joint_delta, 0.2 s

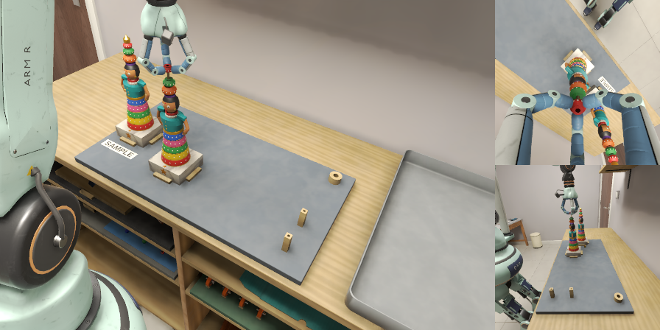R joints -19 10 100 -2 63 -86, 427 148 306, 1 1 -100, -28 96 0, 17, tips 0 -16 131, 15 8 131, -15 8 131. Torso joints 286. Base. Camera -107 -354 678, 66 35 -67, 52 -85 7

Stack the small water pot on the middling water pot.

R502504508500488499485t500506496i490494494m509495494 B500500500
